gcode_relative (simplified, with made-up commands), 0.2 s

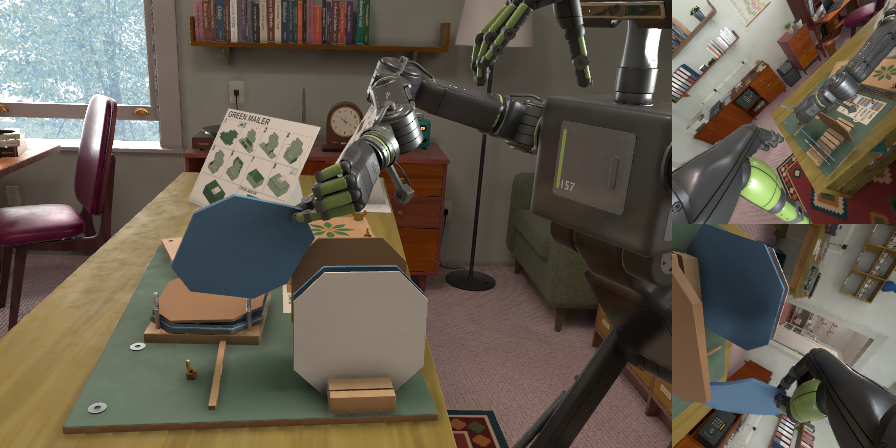R 670 1 257, 90 -24 -37, 20 97 -13, 0, tips 15 40 124, 17 53 126, 6 44 63, -10 41 57, -22 41 52. L 461 203 459, 0 0 -100, -83 56 0, 96, tips 15 12 123, 21 -106 124, 4 -106 125, -13 -107 122, -28 -104 102. Base. Camera 998 764 508, -43 -85 -31, -90 44 2

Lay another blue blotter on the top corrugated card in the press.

T1 G91 G1 X-0.4 Y-18.8 Z-4.5 A-7.9 B-0.1 C4.7 S0.0
T1 M100 (little) -0.6 1.7 -1.4
T2 G91 G1 X-0.5 Y-0.4 Z0.2
